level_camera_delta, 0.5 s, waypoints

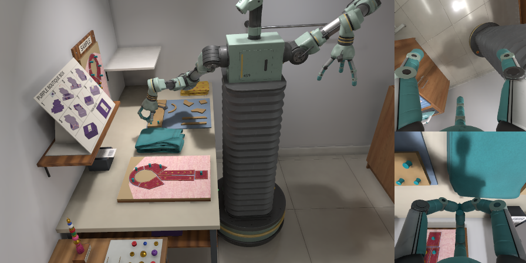R -351 949 1593, -32 95 1, -49 -16 -86, 7, tips 0 -13 131, 10 5 131, -9 5 130. L 596 592 1298, 0 100 0, -100 0 -1, 142, tips 0 82 147, 71 -41 147, -71 -41 147. Base. Camera 1073, -3 55 84, 100 5 0

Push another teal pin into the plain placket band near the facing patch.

R539500314499500489493t500511492i485490486m510492493 L500500499500500500500 B500500500
